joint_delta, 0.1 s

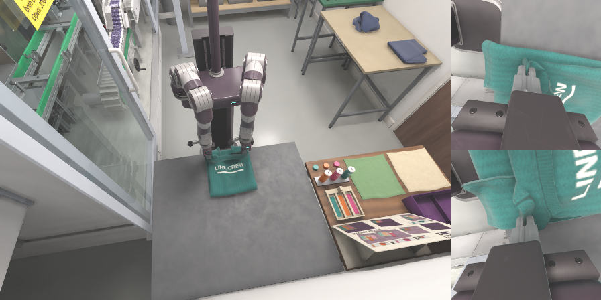R joints -16 53 24 118 0 -19 -75, 322 -114 175, 7 2 -100, 100 1 7, 4. L joints -18 48 32 112 -1 -17 109, 323 101 172, 7 -3 -100, 100 0 7, 4. Torso joints 853. Base. Camera 976 -102 1302, -52 7 -85, 16 99 -1

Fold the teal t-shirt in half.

R501502502500501497499496 L496502501499510500494496 B500500500
